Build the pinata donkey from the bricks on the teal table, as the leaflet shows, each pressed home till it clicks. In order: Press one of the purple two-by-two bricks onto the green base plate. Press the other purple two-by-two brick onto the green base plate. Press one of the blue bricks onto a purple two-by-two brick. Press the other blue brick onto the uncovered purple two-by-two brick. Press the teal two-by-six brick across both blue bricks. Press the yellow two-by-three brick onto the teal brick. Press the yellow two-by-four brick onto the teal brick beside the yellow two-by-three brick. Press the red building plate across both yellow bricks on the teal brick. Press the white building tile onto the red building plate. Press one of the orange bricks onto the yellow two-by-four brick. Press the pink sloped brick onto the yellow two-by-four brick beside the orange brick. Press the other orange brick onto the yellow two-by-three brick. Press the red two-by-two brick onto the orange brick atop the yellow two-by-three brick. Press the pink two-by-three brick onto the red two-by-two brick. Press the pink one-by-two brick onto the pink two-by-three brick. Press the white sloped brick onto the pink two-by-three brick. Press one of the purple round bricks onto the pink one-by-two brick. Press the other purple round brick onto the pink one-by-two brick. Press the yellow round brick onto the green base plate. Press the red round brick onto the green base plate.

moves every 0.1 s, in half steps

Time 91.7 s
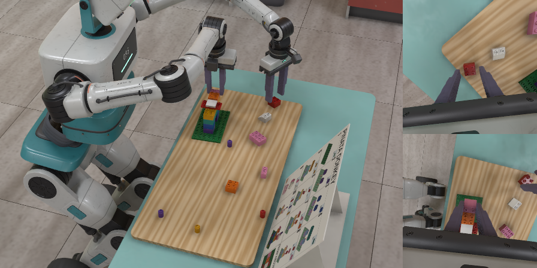C541 R512810655503599513597500477030e482743577 L563825668500600500426500432049e508741716

hold
R500500500
hold
R500496500
R499480496
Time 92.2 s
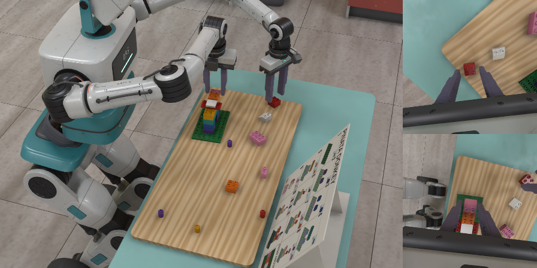C541 R512809655503599513597500477040e482743577 L563825668500600500426500432049e508740716

R501462485
R504460449498500499500
R509466408496502501509
R513482382495504503500
R514498374495506503500
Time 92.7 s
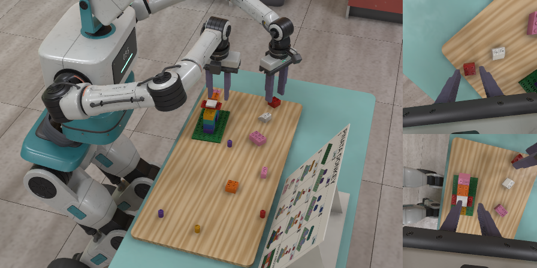C541 R515801634503599511597500475040e479739563 L563825668500600500426500432049e508740716

R513510370495506503500
R516514368493504502500e467504415
R516516368492504504500
R515518370492506504500
R514526372493506502500
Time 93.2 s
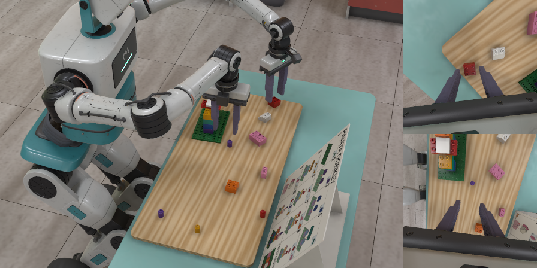C541 R519805598501600505595500470049e471741540 L563825668500600500426500432049e508740716

R516530375493504502500
R515538378493504502500
R514546387493504502500
R512556413496504501500
R508560444
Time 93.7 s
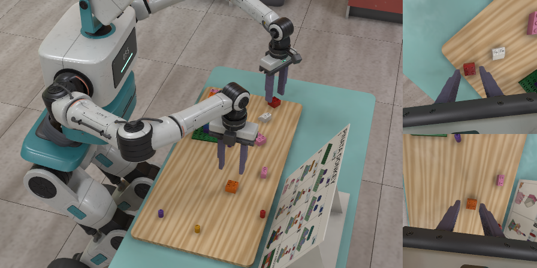C541 R523818570500600501594500467049e462748527 L563825668500600500426500432049e508740716

R505552472498502499500
R501538492e504508501
R500520500
R500506500
R500502500
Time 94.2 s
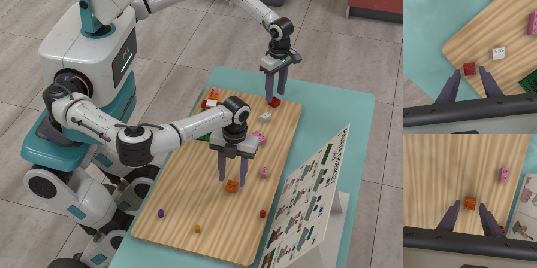C541 R523825568500600500594500466049e461751525 L563825668500600500426500432049e508740716

hold
hold
hold
R500514500
R500526500
R500528500
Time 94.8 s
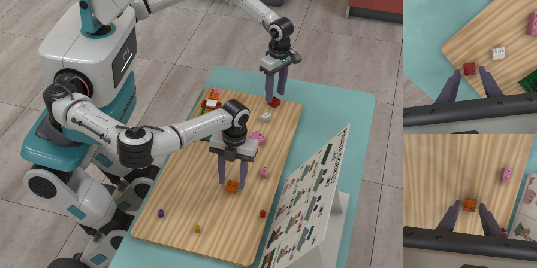C541 R523829568500600500594500466049e462753525 L563825668500600500426500432049e508740716

R500522500
R500514500
hold
hold
R500500500500500500471
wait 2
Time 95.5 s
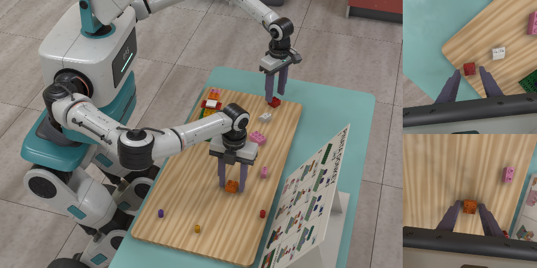C541 R523831568500600500594500466049e462754525 L563825668500600500426500432049e508740716

hold
hold
hold
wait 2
R499480502
R498458512500498500500
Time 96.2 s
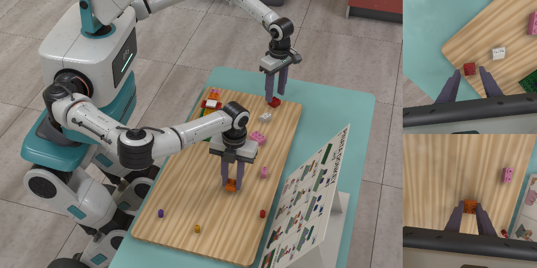C541 R523830568500600500594500466030e462754525 L563825668500600500426500432049e508740716

R489446547
R479446584499496502500
R475450608499494502500
R472458619500494500500
R468464624500494500500
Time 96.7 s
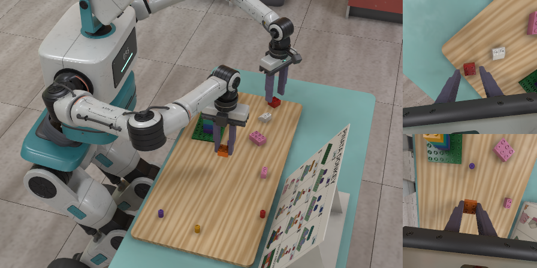C541 R517815594500600500596500471030e468747534 L563825668500600500426500432049e508740716

R468466624500494500500e537470567
R470468623502494501500e535472573
R472472617502494501500e532478576 L500500500
R475478603502494501500
R478484586
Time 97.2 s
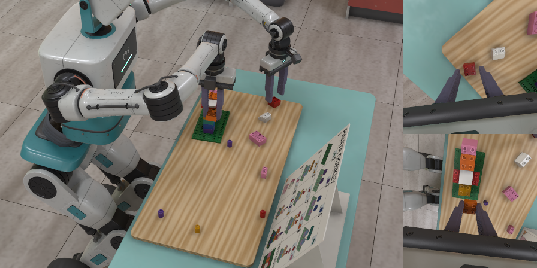C541 R509807624500600500597500476030e477740554 L563825668500600500426500432049e508741716

R487490559502498501500
R492496537
R496504518
R498508506
hold
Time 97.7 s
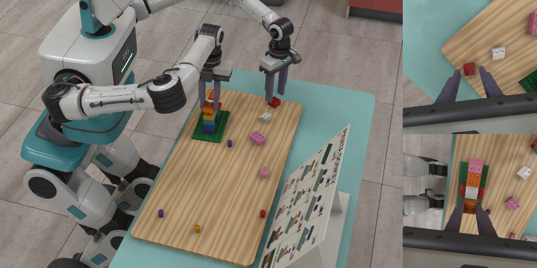C541 R507807632499600500597501476030e479740562 L563825668500600500426500432049e508740716

R500504500
hold
hold
hold
R501502503501498498500
R501504504
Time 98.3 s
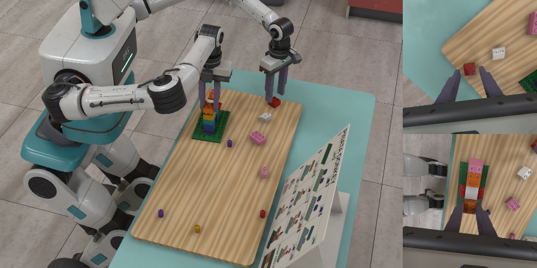C541 R507808632500600501597500477030e479740562 L563825668500600500426500432049e508740716

R499504504500498500500
R499504502
R500504500
R500504500
R500506500
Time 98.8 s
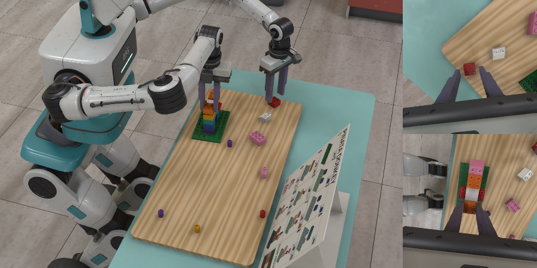C541 R507809632500600501598500478030e480740562 L563825668500600500426500432049e508740716

R500508500
hold
R500504500
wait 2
R501510498
R499516497
R497522495
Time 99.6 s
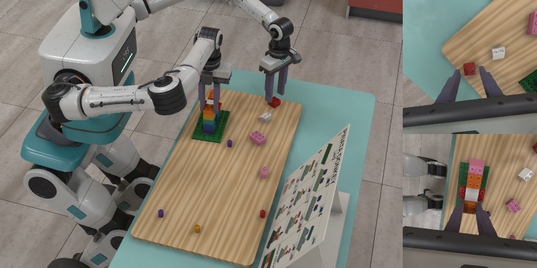C541 R507810632500600501598500478030e480741562 L563825668500600500426500432049e508740716

R497522495
R497524495
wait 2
R499512497 L503516499
R498502499 L503528499500502500500
R500500500 L500528500
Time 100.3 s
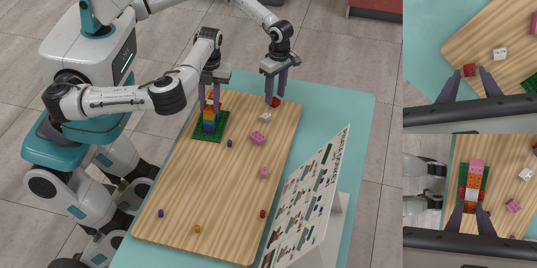C541 R507810632500600501598500478030e480741562 L563828668500600500426500433049e508742715

L500520500
L500512500
hold
hold
R498500499499500502510 L500500500500500500471
hold
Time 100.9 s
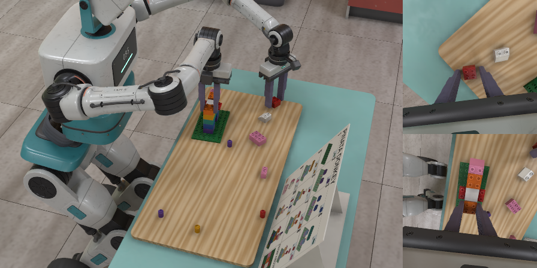C541 R507810632500600501597500478030e480741562 L563831668500600500426500433049e509743715

hold
hold
hold
hold
hold
hold
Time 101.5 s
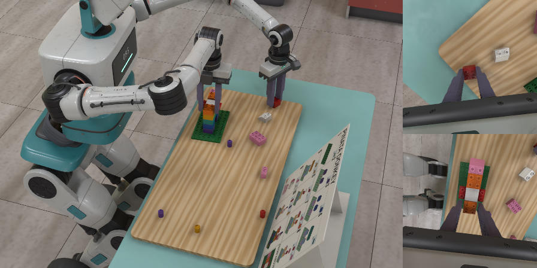C541 R507810632499600501598501478040e480741562 L563831668500600500426500433030e509743715

R503482499
R504462493 L500498500
R512454462 L500482500
R522460425500500500493 L495462496500498500500
R529476398 L476444484500492500500
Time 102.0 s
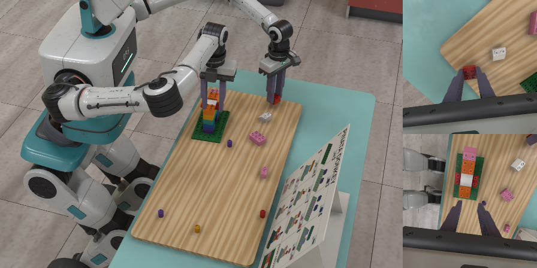C541 R510801621500600501598501478040e477738556 L562825667500600500427500432030e508741716

R534492385 L451434469500486500500
R535504381498502499500 L428436457500478500500e479444506
R535508381 L412446446499474502500
R535512381 L405454442499472502500
R537516382e468512450 L402460440501470503500
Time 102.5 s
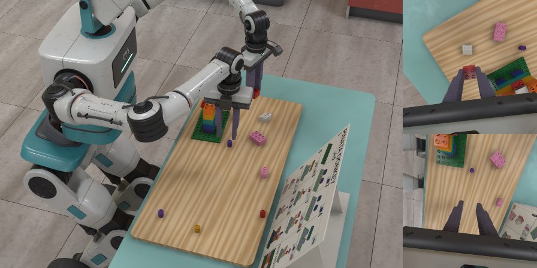C541 R520803589500600501597500477033e469742537 L541810653501600500444501417030e503728717

R536520383e470512457 L402464440501470503500
R535522385 L402466439499470502500
R532532389 L404470439499470502500
R529538398498502499500 L409472443499472502500
R524548421 L421480451499476502500
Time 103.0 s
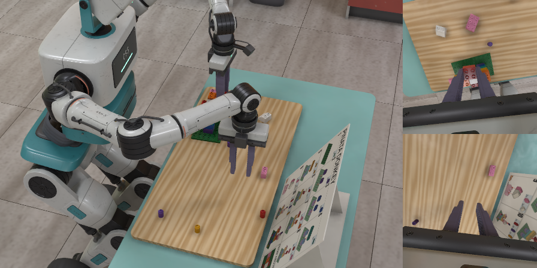C541 R529810562500600501597501476033e462747527 L517802639501600501466501406030e498716709

R517552449 L437488462499480502500e481472468
R508546475 L456500475499486502500
R502532492 L474506483499492502500
R502518501 L490508492
L497508497
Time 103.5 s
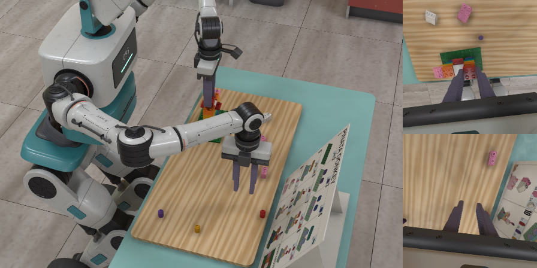C541 R531820554500600500597500476033e462752526 L507802632499600500477500403030e496712703

L500508500
hold
hold
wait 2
L502504501500498500500
L502508501
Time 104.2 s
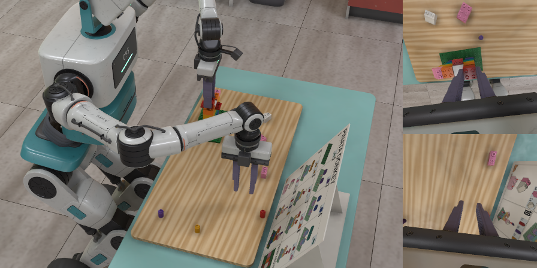C541 R531820555500600500597500476033e462752526 L507803632499600500477500403030e496713702

L500508500
L500506500
L500506500
L500506500
hold
hold
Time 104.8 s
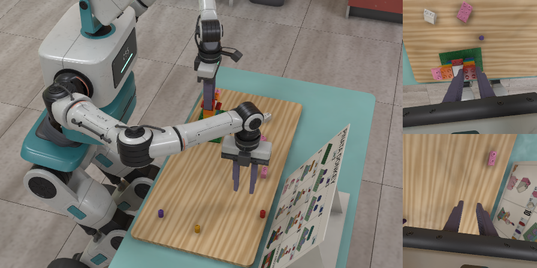C541 R531820555500600500597500476033e462752526 L507805632499600500477500403030e497713702

L499510502
L499518504
L498522506500500500500
L498522506
L498524506
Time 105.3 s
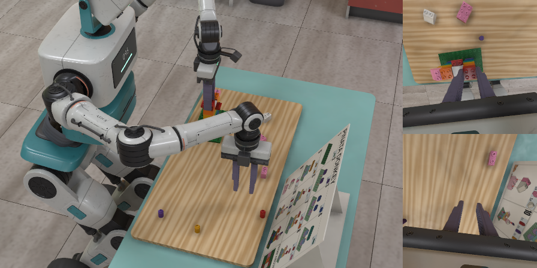C541 R531820555500600500597500476033e462752526 L507805632500600499477499403030e497713703

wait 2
L499512504
L499502502
L499500502
L500500500502500501510
hold
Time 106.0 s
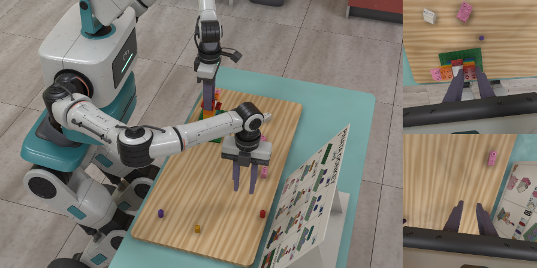C541 R531820555500600500597500476033e462752526 L507805632500600500477500403030e497714702

hold
hold
L500496500
L503480499500502500500
L514466496500508500500
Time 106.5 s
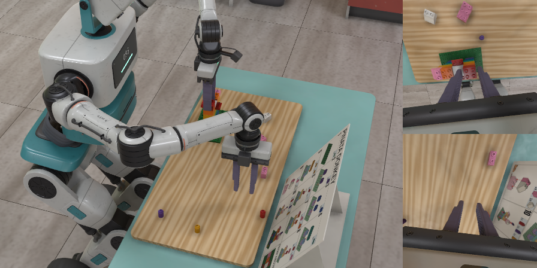C541 R531820555500600500597500476033e462752526 L507804632500600500477500403040e496713702

L553472486500526500500
L590492475500544500509
L611516469500554500500
L616532468498558499500e535558450
L609552468498554499500
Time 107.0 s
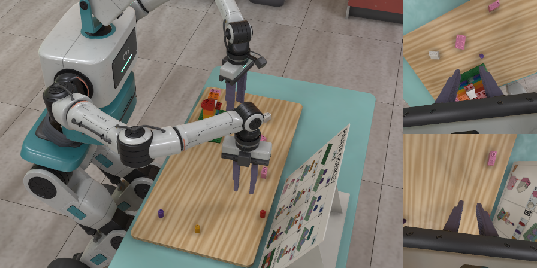C541 R531820555500600500597500476033e462752526 L530803626499600500441499419049e504724695

L595568472499546497500
L563580481499532497500
L535578490499518496500
L514562496
L505542497
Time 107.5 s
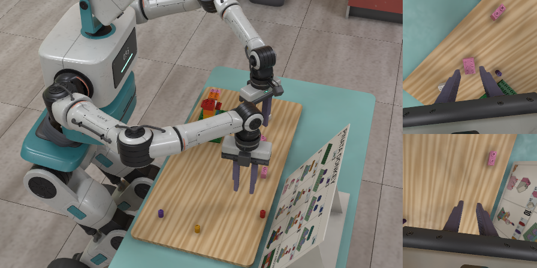C541 R531820555500600500597500476033e462752526 L545821622499600500422500437049e509739686

L500522500
L500508500500500500500
hold
L500502500
hold
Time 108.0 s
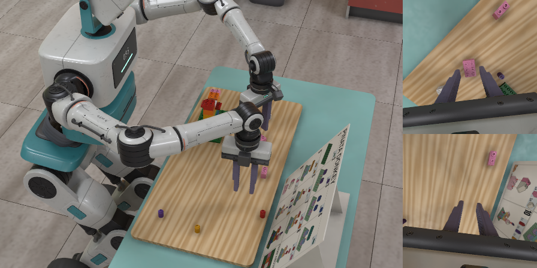C541 R531820555500600500597500476033e462752526 L545825622500600500422500437049e509740685

hold
hold
L500514500
L500526500
L500528500
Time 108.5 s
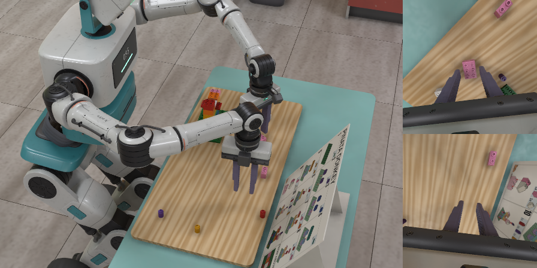C541 R531820555500600500597500476033e462752526 L545829622500600500422500437049e510742685

L500522500
L500512500
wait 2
L500500500500500500471
L500502500
hold
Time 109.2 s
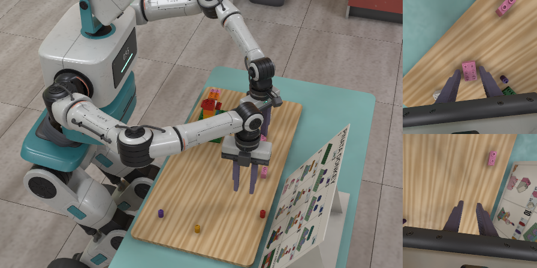C541 R531820555500600500597500476033e462752526 L545831622500600500422500437039e510743685

hold
hold
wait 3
L500482500
L498462499500502500500
L489434503500508500500
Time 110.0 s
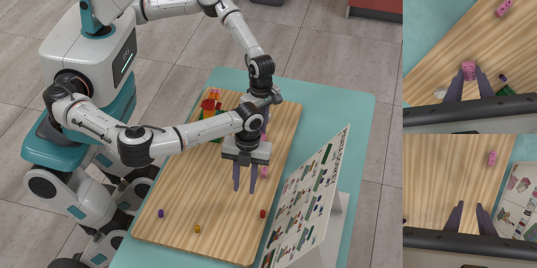C541 R531820555500600500597500476033e462752526 L545827622500600500422500438030e510741686

L475416506500518500500
L451412514500534500500
L429418517501546503500e482442542
L417426521501556503500e481448544
L410436523501560503500e481458546
